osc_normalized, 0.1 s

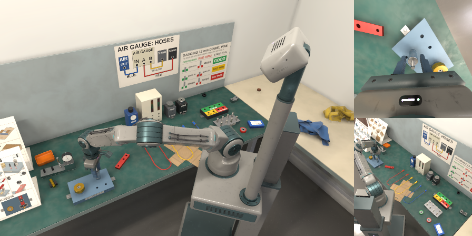R 662 149 876, 0 0 -100, -15 99 0, 39. Base. Camera 102 859 1908, 17 -76 -63, -97 -24 3

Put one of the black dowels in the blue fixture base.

[0.002, 0.005, 0.050, 0.000, 0.000, 0.000, 0.29, 0.000, 0.000, 0.000]
